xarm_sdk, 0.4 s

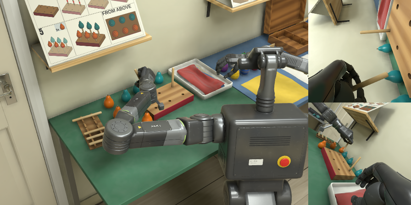R 542 55 127, 6 49 -87, 10 86 50, 26, tips 15 26 125, 21 67 126, 4 68 125, -12 68 122, -27 69 109. L 477 460 150, 67 57 -48, -74 59 -33, 2, tips 17 -34 106, 19 -56 108, 6 -45 64, -10 -41 58, -22 -41 52. Base. Camera -870 431 1083, 78 -2 -62, -3 -100 0
right.set_servo_cartesian([541.8, 55.1, 127.3, 150.3, -0.1, 173.2])
right.set_gripper_position(235)
right.move_thumb(15.1, 26.0, 124.8)
right.move_index(20.9, 67.4, 125.6)
right.move_middle(4.0, 67.6, 125.5)
right.move_ring(-12.5, 68.2, 121.9)
right.move_little(-27.4, 69.4, 109.0)
left.set_servo_cartesian([476.7, 460.2, 149.9, -145.6, 54.6, -99.4])
left.set_gripper_position(14)
left.move_thumb(17.4, -33.8, 106.3)
left.move_index(18.9, -56.3, 107.8)
left.move_middle(6.4, -44.6, 64.2)
left.move_ring(-10.2, -41.5, 57.9)
left.move_little(-21.6, -41.3, 52.5)
base.move(0.0, 0.0, 0.0)

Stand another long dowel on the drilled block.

right.set_servo_cartesian([541.7, 55.0, 127.4, 150.2, -0.1, 173.2])
right.set_gripper_position(238)
right.move_index(20.9, 68.1, 125.5)
right.move_middle(4.3, 67.1, 125.3)
right.move_ring(-12.3, 67.7, 121.7)
right.move_little(-27.5, 69.5, 108.9)
left.set_servo_cartesian([497.5, 429.1, 150.5, -151.7, 63.5, -114.1])
left.set_gripper_position(0)
left.move_thumb(17.5, -36.5, 105.0)
left.move_index(19.2, -52.7, 106.0)
left.move_middle(6.4, -44.7, 64.2)
left.move_ring(-9.6, -41.1, 58.6)
left.move_little(-21.1, -41.4, 52.4)
